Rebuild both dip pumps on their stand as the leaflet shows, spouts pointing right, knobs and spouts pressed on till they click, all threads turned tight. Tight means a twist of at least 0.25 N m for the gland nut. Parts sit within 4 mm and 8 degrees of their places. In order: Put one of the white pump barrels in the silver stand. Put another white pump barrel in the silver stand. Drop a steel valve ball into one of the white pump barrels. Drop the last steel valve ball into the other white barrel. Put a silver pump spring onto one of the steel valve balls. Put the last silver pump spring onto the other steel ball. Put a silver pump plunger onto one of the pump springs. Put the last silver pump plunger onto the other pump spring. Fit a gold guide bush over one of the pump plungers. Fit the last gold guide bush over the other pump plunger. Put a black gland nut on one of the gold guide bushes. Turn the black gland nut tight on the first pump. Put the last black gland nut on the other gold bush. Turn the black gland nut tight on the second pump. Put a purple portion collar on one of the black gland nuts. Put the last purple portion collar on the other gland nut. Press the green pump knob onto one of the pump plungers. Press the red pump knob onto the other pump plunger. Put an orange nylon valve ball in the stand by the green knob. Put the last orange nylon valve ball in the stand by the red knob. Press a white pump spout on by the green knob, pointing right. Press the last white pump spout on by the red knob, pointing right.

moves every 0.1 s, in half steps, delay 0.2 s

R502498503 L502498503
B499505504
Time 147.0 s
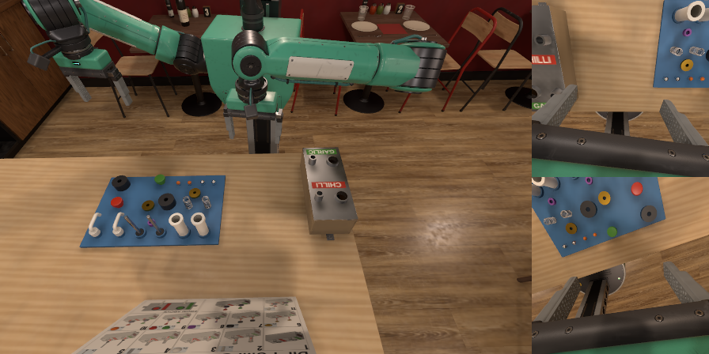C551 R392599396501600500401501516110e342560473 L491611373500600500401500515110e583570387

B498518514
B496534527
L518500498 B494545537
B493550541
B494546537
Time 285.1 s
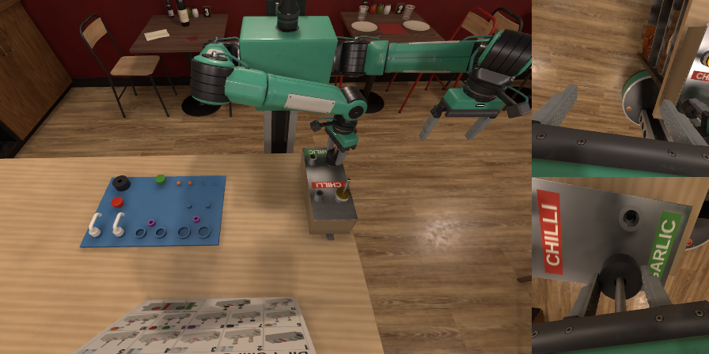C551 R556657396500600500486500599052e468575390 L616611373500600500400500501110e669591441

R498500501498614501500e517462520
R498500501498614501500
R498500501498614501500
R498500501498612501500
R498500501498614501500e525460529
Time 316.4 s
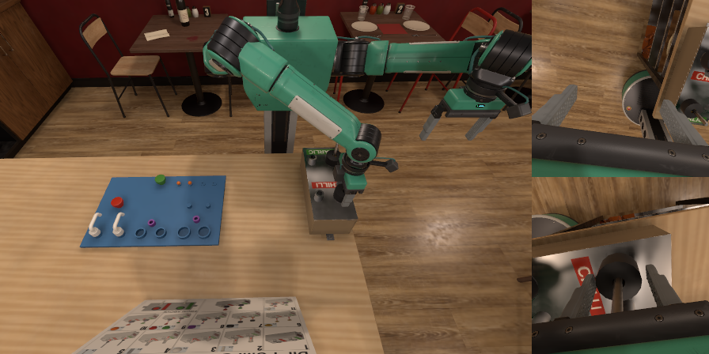C551 R556657359500600500502500400066e481563398 L617611372500600500400500501110e669591441

R499498503500390500500
R499496503500384500500
R498496504500384500500
R498498504500384500500
R499498503499384498500
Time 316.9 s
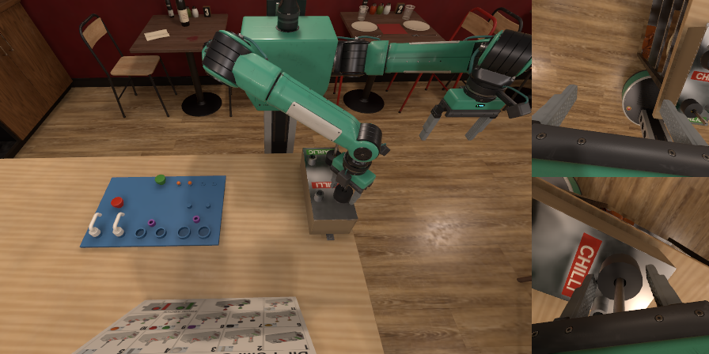C551 R557657359500600500576500435066e476571393 L616611372500600500400500501110e669591441

R498498501499384498500
R498498501500384500500
R498498501500384500500
R499498503500386500500e496528490
R498498504500386500500
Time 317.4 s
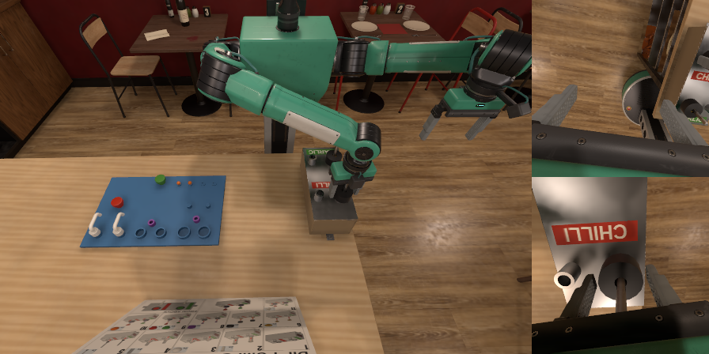C551 R557657359500600500594500533066e472579389 L616611373500600500400500501110e669591441

R498498504500384500500
R498498501502384499500
R498498501502384499500
R498498501500384500500e499522494
R498498504499384498500
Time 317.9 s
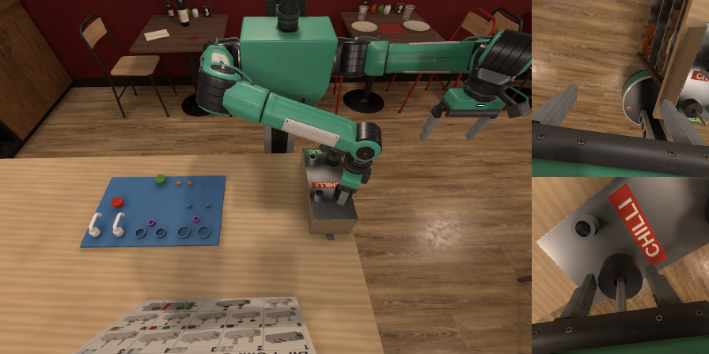C551 R557657359500600500519500598066e470586387 L616611373500600500400500501110e669591441

R498496504500384500500
R497498502500384500500
R498498501500384500500
R499498503500384500500e505516497
R499498503500392500500
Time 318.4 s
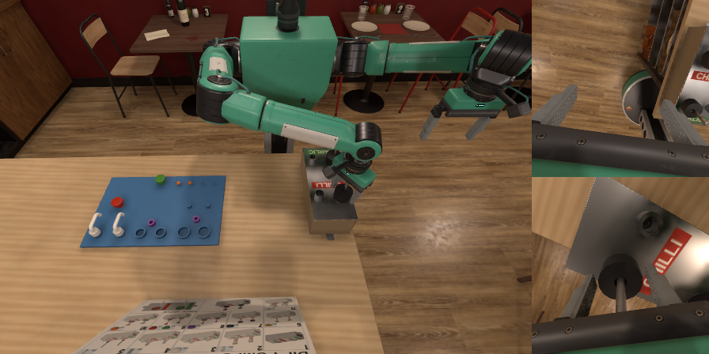C551 R557657359500600500425500566066e468591385 L617611373500600500400500501110e669591441

R498498504500432500500
R497500502500474500500
hold
R498498501500500500480
hold
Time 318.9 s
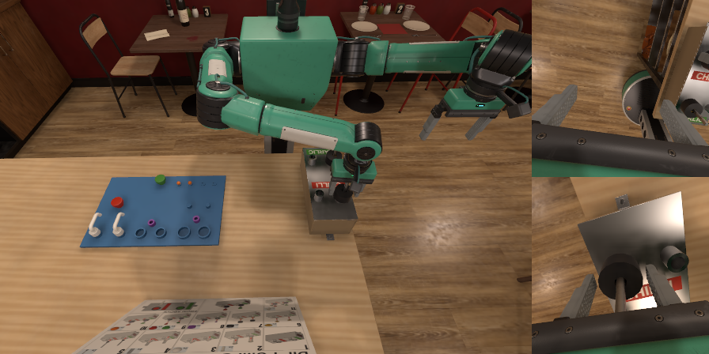C551 R557657359500600500400500509066e468592385 L616611373500600500400500501110e669591441

hold
hold
R499498503500508500500
R499498503500546500500
R499498503500586500490
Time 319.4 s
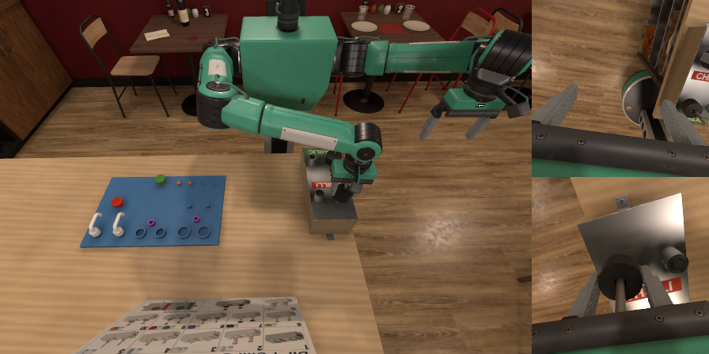C551 R557657359500600500400500510053e468592385 L616611373500600500400500501110e669591441

R499498503500608500500
R499498503500614500500
R499498503500614500500e509480506
R499498503500614500500
R499498503500614500500
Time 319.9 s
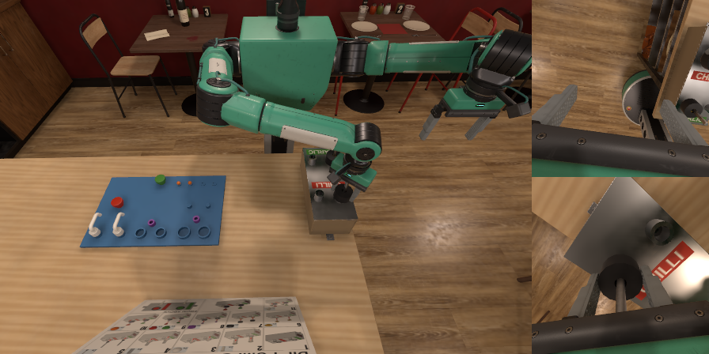C551 R557657359500600500439500579053e469589386 L616611373500600500400500501110e669591441

R499498503498614501500
R501498502498614501500
R501498502500614500500
R500498500500614500500
R500498500498614501500e514474510
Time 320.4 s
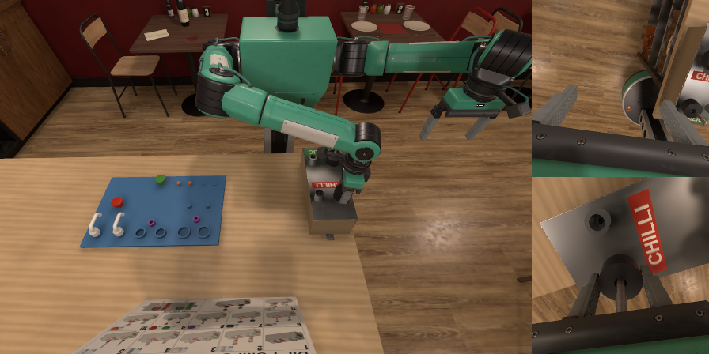C551 R556657359500600500536500593053e470583387 L616611373500600500400500501110e669591441

R500498500498614501500
R500498500498614501500
R500498500498614501500
R499498498498614501500
R497500499498614501500e521474515
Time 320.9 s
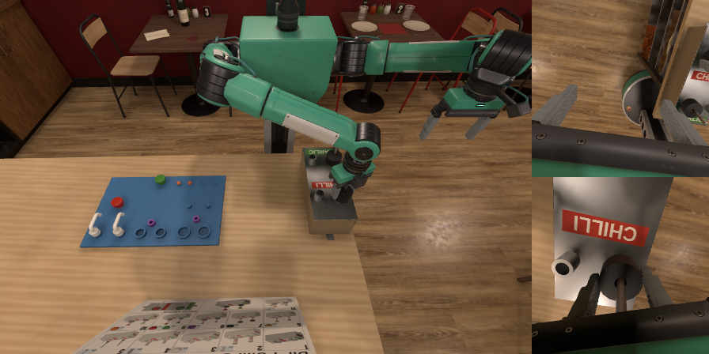C551 R557657359500600500598500518053e473577390 L616611373500600500400500501110e669591441

R497500499499614503500
R497500499501614502500
R497500499501614502500
R497500499499614503500
R496500500501606502500
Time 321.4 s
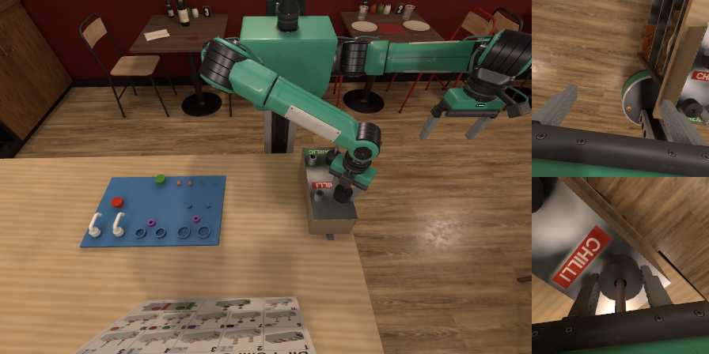C551 R557657359501600500567499426053e477569394 L617611373500600500400500501110e669591441

R496500500501568502500
hold
hold
R496500500501500502500
R496500500501500502513
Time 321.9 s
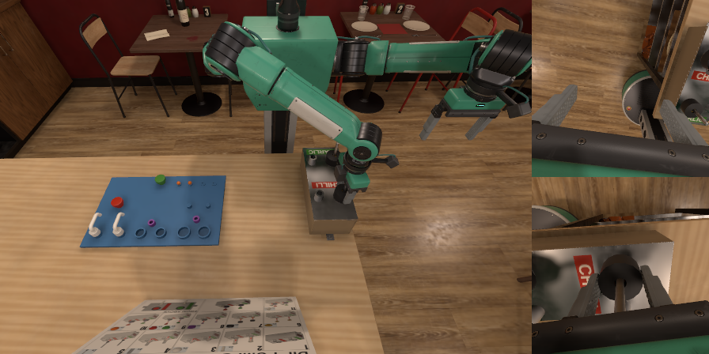C551 R557657359501600500512500401053e479565397 L617611373500600500400500501110e669591441

hold
hold
hold
R499496506500492500500
R499496506500454500500
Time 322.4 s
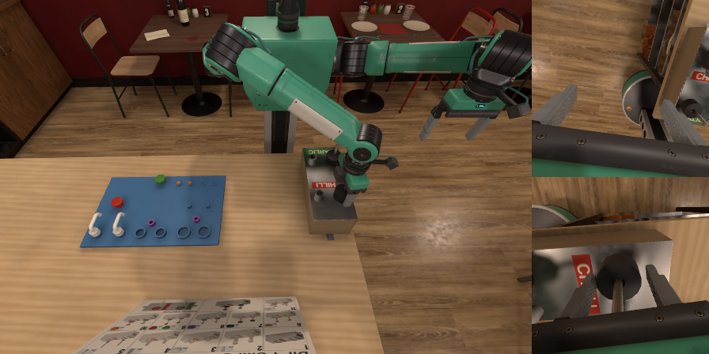C551 R557657358500600500512500401066e480566397 L616611372500600500400500501110e669591441

R499498503500412500500
R497498499500388500500e486532481
R496498500502384499500
R498498504502384499500
R499498503499384498500
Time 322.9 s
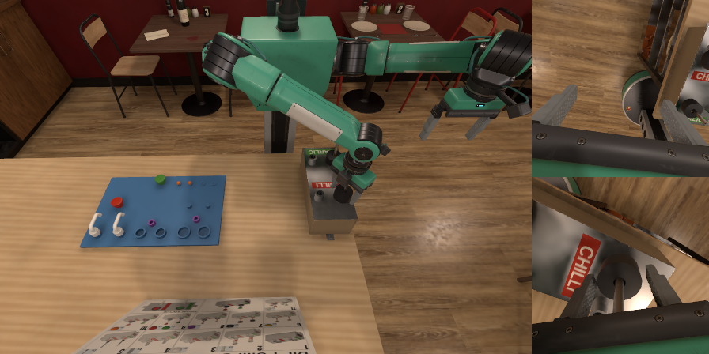C551 R557657359500600500576501435066e476571393 L616611372500600500400500501110e669591441

R498498501499384498500
R498498504500384500500
R497498502500386500500e493528488
R497498502500384500500
R499498503499384498500
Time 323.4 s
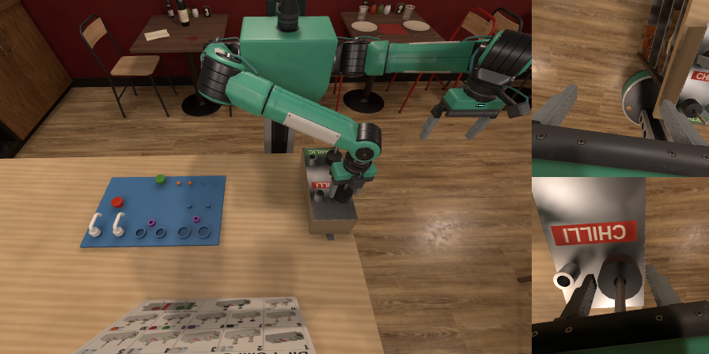C551 R557657359500600500595500532066e472579389 L617611373500600500400500501110e669591441

R499500503500384500500
R498498501500386500500
R497498502500384500500e497524492
R497498502502384499500
R497498502502384499500
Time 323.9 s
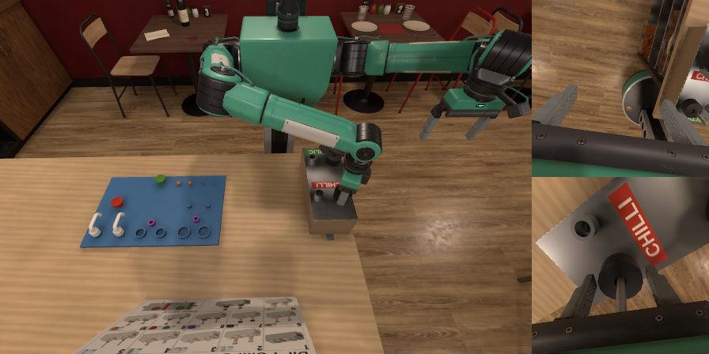C551 R557657359500600500520500598066e470585387 L617611372500600500400500501110e669591441

R498498501500384500500
R499498503500384500500
R499498503500384500500e501518497
R498498504500384500500
R498498504500384500500
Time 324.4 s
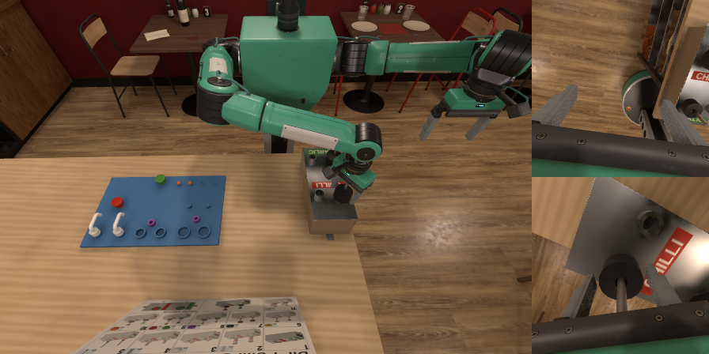C551 R557657359500600500425500566066e469590385 L617611373500600500400500501110e669591441

R499498503502392499500
R498498501500430500500
R497498502500474500500
hold
R498498501500500500480
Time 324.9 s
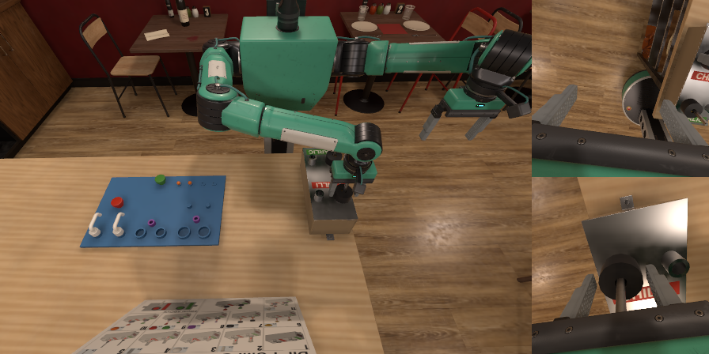C551 R557657359500600500400500499066e468594385 L616611372500600500400500501110e669591441

R498498501
hold
hold
R498498504499508498500
R498498504499546498500
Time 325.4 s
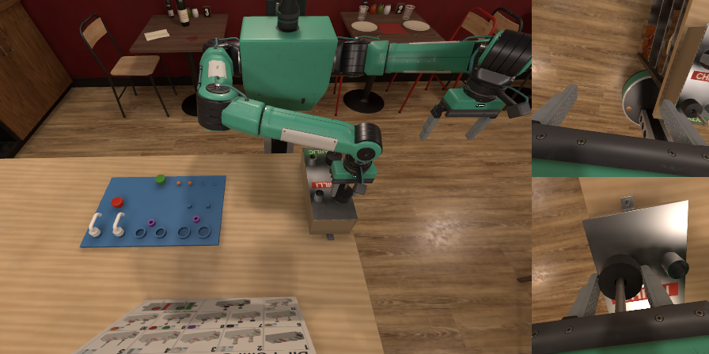C551 R557657359499600500400499499053e468594385 L616611373500600500400500501110e669591441

R498498504500586500490e505486504
R499498503500608500500
R499498503500614500500
R499498503500614500500
R499498503500614500500
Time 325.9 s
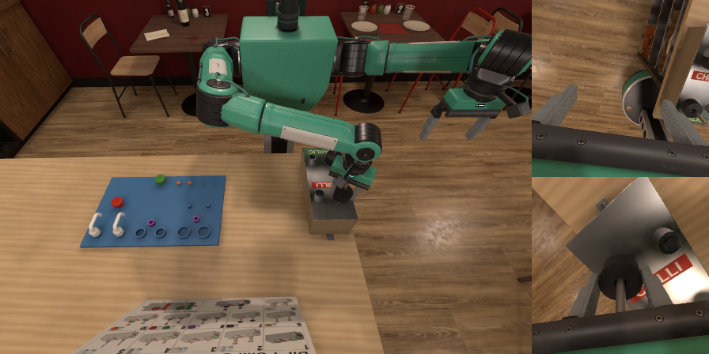C551 R557657359500600500424500565053e469590385 L616611373500600500400500501110e669591441

R499498503498612501500
R499498503498612501500
R501500502500614500500e514478508
R501500502498614501500
R500500500498614501500
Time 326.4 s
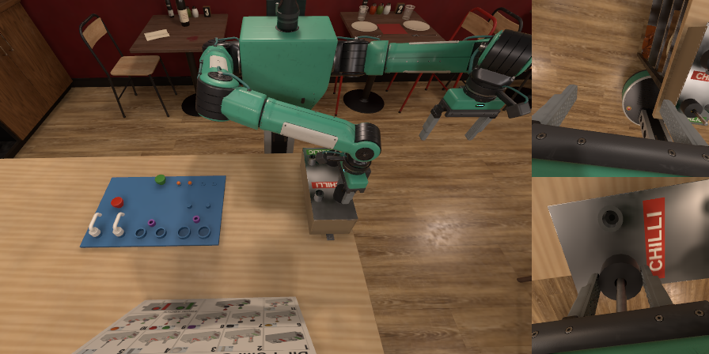C551 R556657359500600500516500599053e469585387 L616611373500600500400500501110e669591441

R500500500498614501500
R500500500498614501500
R500500500498614501500
R500500500498612501500
R500500500498612501500
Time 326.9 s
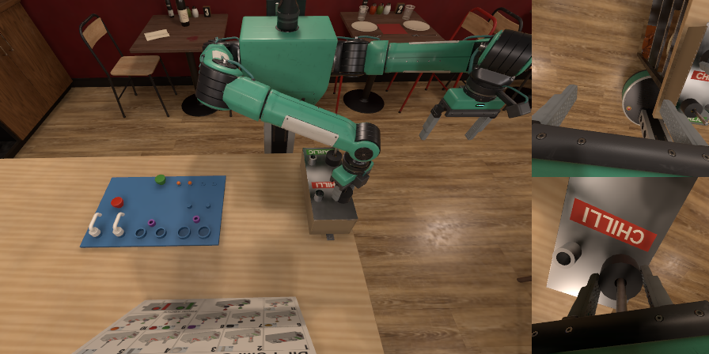C551 R557657359501600500593499537053e471579389 L616611373500600500400500501110e669591441

R499500498499614503500e521474515
R497500499499616503500
R497500499499614503500
R497500499499614503500
R497500499501614502500
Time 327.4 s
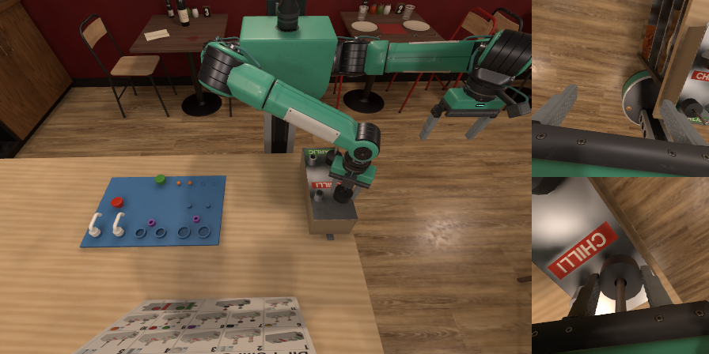C551 R557657359501600500580499440053e475572392 L617611373500600500400500501110e669591441

R497500499501606502500
R496500500501568502500
hold
R496500500501504502500
hold
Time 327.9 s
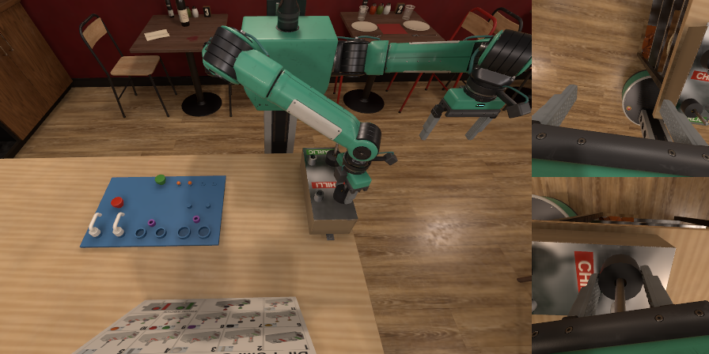C551 R557657359501600499522499402053e478567396 L617611373500600500400500501110e669591441

R496500500501500502513
hold
hold
hold
R498498504500492500500
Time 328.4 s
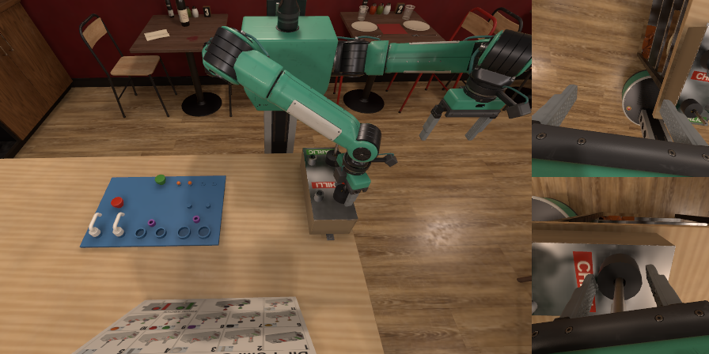C551 R557658359500600500522500402066e478567396 L616611372500600500400500501110e669591441

R498498504500454500500
R498498501500410500500
R498496501500388500500e489530483
R499498503500384500500
R498496504500384500500
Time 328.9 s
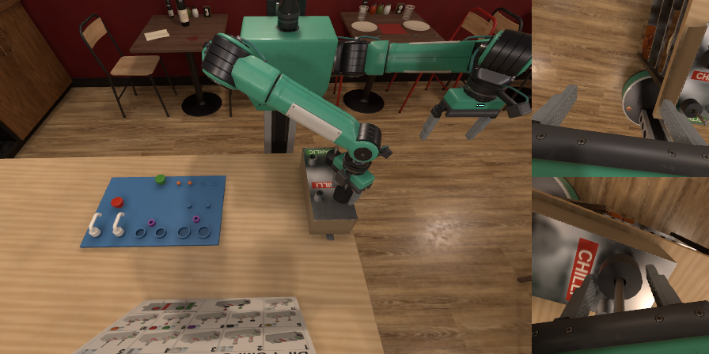C551 R557658359500600500568500427066e476571393 L616611372500600500400500501110e669591441

R497498502500386500500
R498498501500386500500
R499498503500384500500
R498498504502384499500
R497498502501384497500
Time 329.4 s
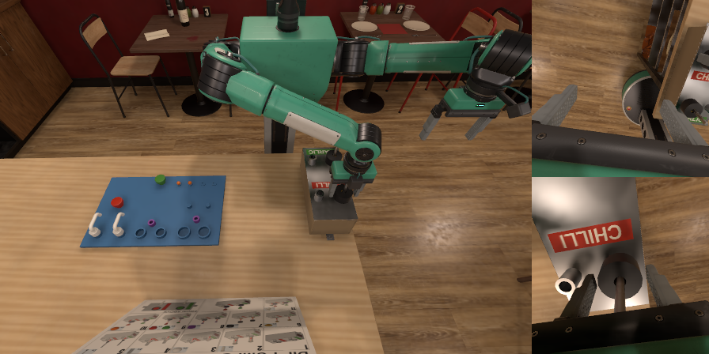C551 R557657359499600500598501522066e472579389 L616611373500600500400500501110e669591441

R497498502499384498500e495524492
R499498503500384500500
R499498503500384500500
R498498501500384500500
R497498502500384500500
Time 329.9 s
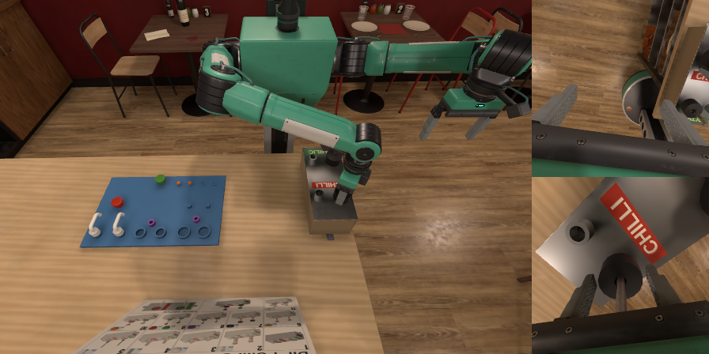C551 R557657359500600500530500595066e470585387 L617611373500600500400500501110e669591441

R497498502500384500500
R497498502500384500500e500518496
R499498503502384499500
R499498503502386499500
R498498504500386500500
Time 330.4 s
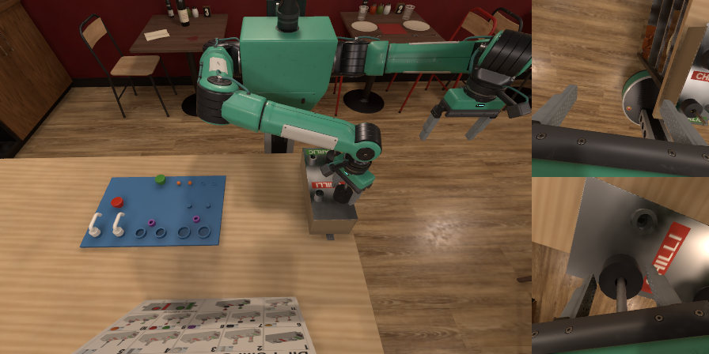C551 R557657359500600500432500573066e469590385 L616611373500600500400500501110e669591441

R497498502499384498500
R498498501500392500500
R498498501500430500500
R499498503500472500500
hold
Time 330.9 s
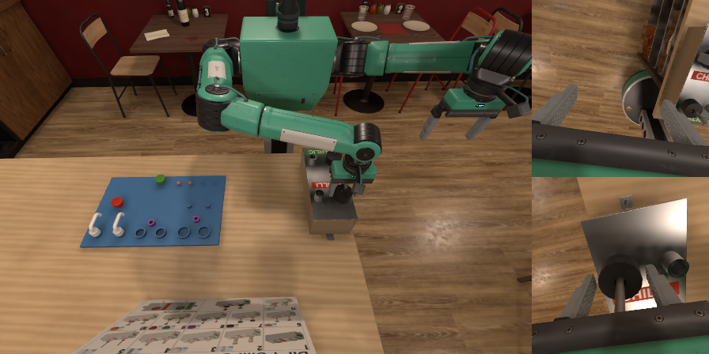C551 R557657359500600500400500491066e468595384 L616611373500600500400500501110e669591441

R498498504500500500480
hold
hold
hold
R498498501500508500500
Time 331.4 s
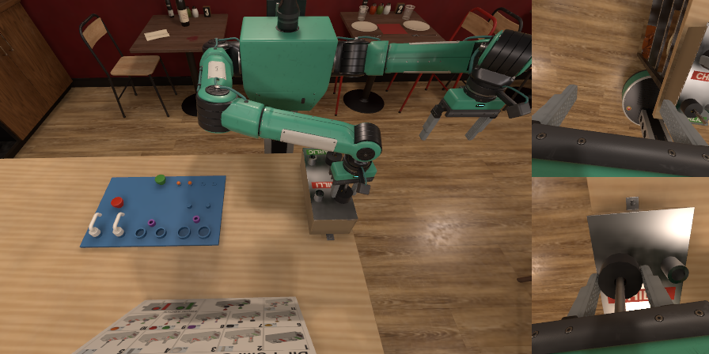C551 R557657359500600500401500489053e468595384 L616611373500600500400500501110e669591441

R498498501500546500500e507490503
R498498501500588500490
R498498501500610500500
R498498501498614501500
R498498501498612501500
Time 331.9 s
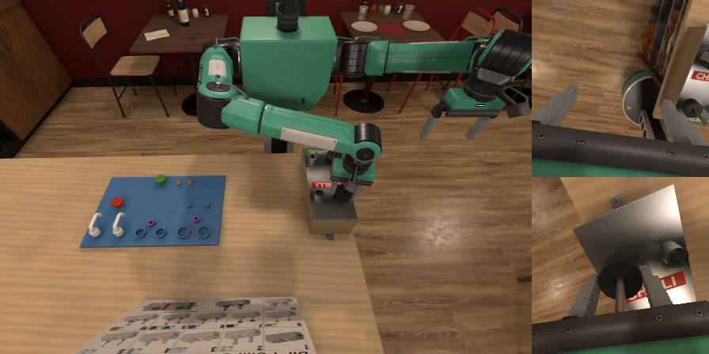C551 R557657359500600500408500540053e468592385 L616611373500600500400500501110e669591441

R498498501498612501500
R498498501498614501500
R498498501498614501500e511478507
R498498501500614500500
R498498501500614500500
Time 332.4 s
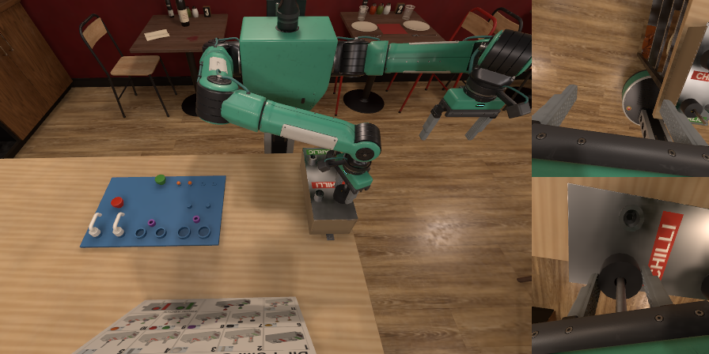C551 R557657359500600500486500599053e469588386 L616611373500600500400500501110e669591441

R498498501500614500500
R498500501500614500500
R498500501500612500500
R498500501501612502500e516476511
R498500501501614502500
